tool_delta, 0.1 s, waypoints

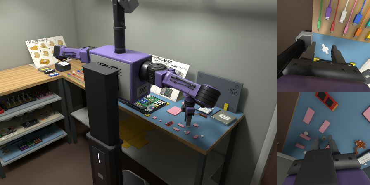R 318 801 1183, 0 100 0, -2 0 100, 32. L -250 757 1642, -1 100 0, 70 1 72, 52. Base. Camera 840, 0 45 89, 100 -1 0

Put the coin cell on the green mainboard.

R495499524500500501500 L499500500500499501500 B500500501
